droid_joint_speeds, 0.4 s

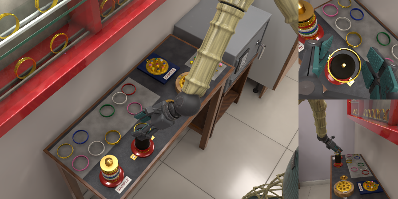R joints 133 17 40 123 50 42 113, 726 10 156, 66 16 -73, 24 -97 1, 66. Torso joints 595. Base. Camera 479 608 1193, 20 -56 -80, -94 -34 0

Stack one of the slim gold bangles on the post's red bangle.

[-0.09, 0.00, 0.00, -0.01, -0.10, 0.05, 0.06, 0.45, 0.000, 0.000, 0.000, 0.000]
